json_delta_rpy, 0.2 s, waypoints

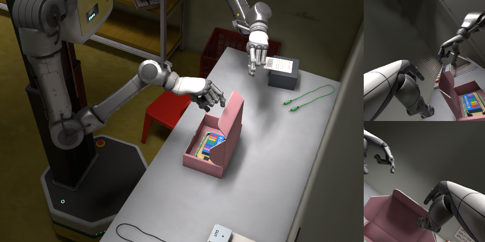R 581 -107 1105, 59 4 -81, 80 5 59, 24, tips 14 25 134, 16 83 134, 7 47 77, -11 43 69. L 651 101 1105, 14 -62 -77, -24 73 -64, 49, tips 11 -6 134, 16 -96 136, 7 -47 80, -11 -44 71. Base. Camera 810 -1095 2152, -21 63 -74, 93 35 3

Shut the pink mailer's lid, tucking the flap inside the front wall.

{"right": {"position": {"x": 6.9, "y": -14.3, "z": 5.4}, "rotation": {"roll": 0.8, "pitch": 0.1, "yaw": 8.6}, "grip": 0.35, "thumb": {"thumb_x": -2.0, "thumb_y": -12.1, "thumb_z": 0.0}, "index": {"index_x": 0.4, "index_y": 3.5, "index_z": 1.7}, "middle": {"middle_x": 0.0, "middle_y": 0.4, "middle_z": 2.4}, "ring": {"ring_x": 0.0, "ring_y": 0.3, "ring_z": 1.2}}, "left": {"position": {"x": 0.0, "y": -0.7, "z": -0.1}, "rotation": {"roll": 0.1, "pitch": 0.0, "yaw": 0.0}, "thumb": {"thumb_x": -0.2, "thumb_y": -0.1, "thumb_z": 0.0}, "index": {"index_x": 0.0, "index_y": -0.2, "index_z": 0.0}, "middle": {"middle_x": 0.0, "middle_y": 0.0, "middle_z": -0.4}, "ring": {"ring_x": 0.0, "ring_y": -0.1, "ring_z": 0.4}}, "base": {"forward": 0.0, "left": -0.1, "turn_left": 0.0}}
